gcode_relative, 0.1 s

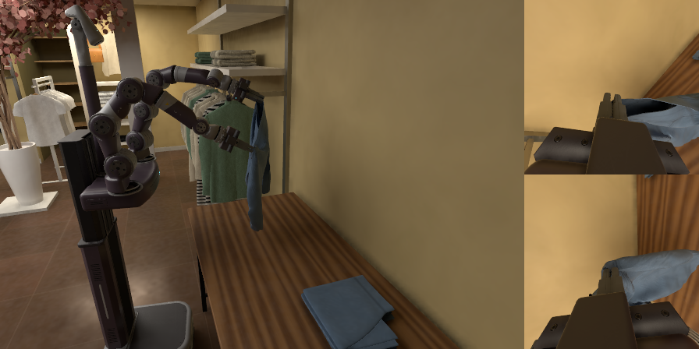R 571 -166 515, 88 4 -48, -47 -14 -87, 3. L 650 31 691, 90 -8 -42, -40 -54 -74, 6. Base. Camera 414 -1397 877, 15 92 -36, 99 -17 -1

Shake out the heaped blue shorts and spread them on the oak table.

T1 G91 G1 X1.5 Y1.4 Z-7.2 A-0.4 B-0.7 C0.2 S2.1
T2 G91 G1 X5.8 Y-9.5 Z4.1 A3.2 B-0.9 C-1.2 S5.3
